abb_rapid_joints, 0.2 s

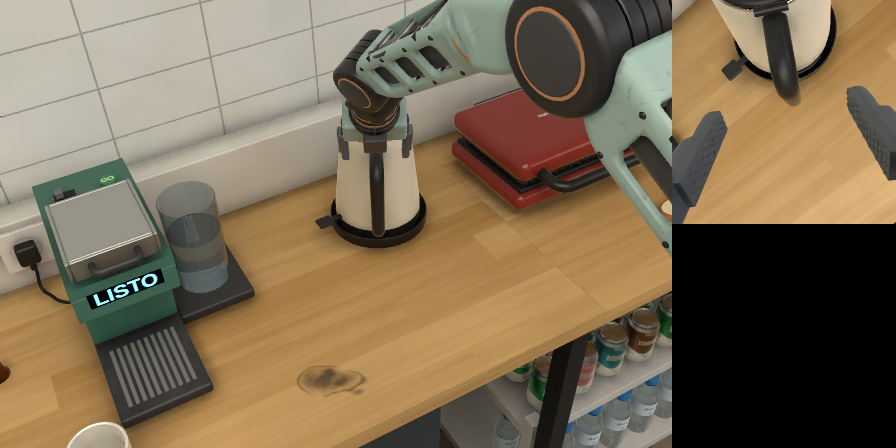R joints -51 52 -4 72 -25 32 52, 586 541 256, 48 14 -86, 28 -96 0, 80. Torso joints 352. Camera -291 286 893, 71 27 -65, 30 -95 -6
MoveAbsJ [-50.9,52.2,-3.6,72.4,-25.1,32.2,52.0], vmax, fine, tool0;
g_MoveTo 80.0;
Set_torso [351.8];

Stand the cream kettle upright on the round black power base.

Stop;
